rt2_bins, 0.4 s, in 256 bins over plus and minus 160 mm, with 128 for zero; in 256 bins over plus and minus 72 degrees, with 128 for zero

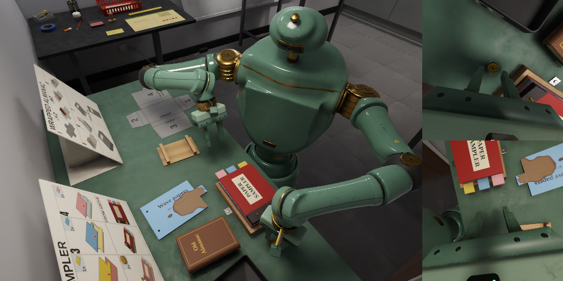R 394 -146 119, 22 36 -91, 86 -50 2, 44. L 588 163 36, -1 1 -100, -17 -99 -1, 38. Base. Camera 926 138 773, -59 -33 -74, -49 87 0

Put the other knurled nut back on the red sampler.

0 128 128 128 128 128 128 152 127 128 127 128 128 156 166 128 128 128
